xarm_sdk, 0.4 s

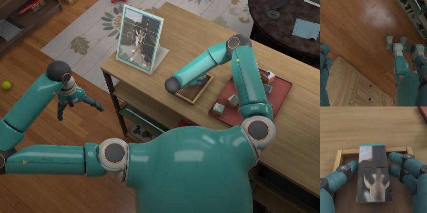R 547 -149 36, 58 -57 -58, -70 -72 0, 45, tips 0 -31 145, 12 31 147, -12 31 147. L 306 346 244, 0 0 -100, 0 -100 0, 126, tips 0 75 145, 12 -74 147, -12 -74 147. Base. Camera -303 104 1191, 52 -4 -85, -16 -99 -5
right.set_servo_cartesian([546.6, -149.3, 35.7, -179.7, -54.2, -44.5])
right.set_gripper_position(304)
right.move_thumb(0.0, -31.4, 145.3)
right.move_index(11.5, 30.7, 146.7)
right.move_middle(-11.5, 30.8, 146.7)
left.set_servo_cartesian([306.4, 346.1, 243.8, 179.8, 0.2, 0.0])
left.set_gripper_position(850)
left.move_thumb(0.0, 75.1, 145.4)
left.move_index(11.5, -74.1, 146.5)
left.move_middle(-11.5, -74.1, 146.5)
base.move(0.0, 0.0, 0.0)

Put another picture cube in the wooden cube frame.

right.set_servo_cartesian([546.6, -149.2, 56.3, -179.7, -54.2, -44.5])
right.set_gripper_position(312)
right.move_thumb(0.0, -31.8, 145.3)
